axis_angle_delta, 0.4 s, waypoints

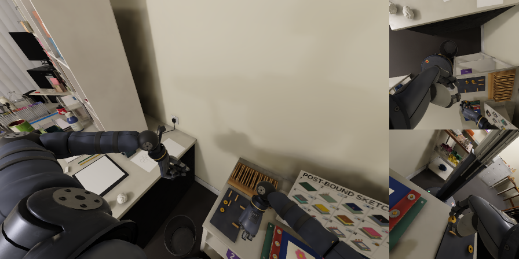R 381 -94 81, 0 0 -100, -99 15 0, 14, tips 15 33 124, 23 62 126, 6 62 125, -10 42 56, -22 42 51. L 388 235 305, 33 -81 -49, 19 -45 87, 17, tips 15 -31 125, 24 -62 126, 6 -63 125, -10 -40 66, -21 -39 60. Base. Camera 125 42 809, 67 37 -64, 48 -88 0

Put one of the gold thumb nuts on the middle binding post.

right position: 2.3 -11.0 0.0; rotation: 0.01 0.02 1.00 8.8; gripper: 0.0; thumb: 0.1 1.0 -0.3; index: -0.1 -0.6 -0.1; middle: 0.0 -0.4 -0.2; ring: 0.0 0.0 0.0; little: 0.0 0.0 0.0
left position: 0.0 0.0 0.0; gripper: 1.6; thumb: 0.1 -0.1 -0.1; index: 0.0 0.0 0.0; middle: 0.0 0.0 0.0; ring: 0.0 0.0 0.0; little: 0.0 0.0 0.0
